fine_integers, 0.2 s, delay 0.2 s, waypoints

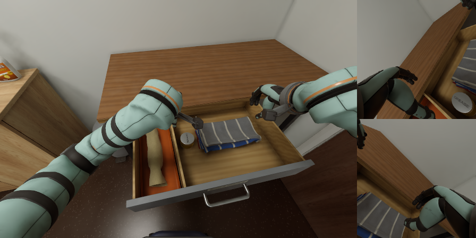R 499 -231 231, 17 0 -99, 99 0 17, 33, tips 12 17 105, 18 62 105, 3 62 105. L 513 6 198, 17 -3 -98, -98 13 -17, 72, tips 13 3 105, 18 -82 105, 3 -81 105. Base. Head 0 36. Camera 213 -1 530, 64 0 -77, 0 -100 0
49924,-23059,23098,21349,21294,1869,3260,1239,1677,10453,1799,6182,10540,334,6210,10537,51261,615,19826,-19926,22743,-2065,7225,1266,318,10453,1776,-8193,10517,297,-8139,10525,0,0,0,9,6208

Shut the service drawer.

49888,-23040,23121,21270,21401,1718,3211,1275,1699,10464,1793,6175,10547,337,6271,10535,50255,7614,21826,-19702,22956,-1921,7265,1176,376,10452,1769,-8252,10506,301,-8256,10525,3,4,2,-42,6224
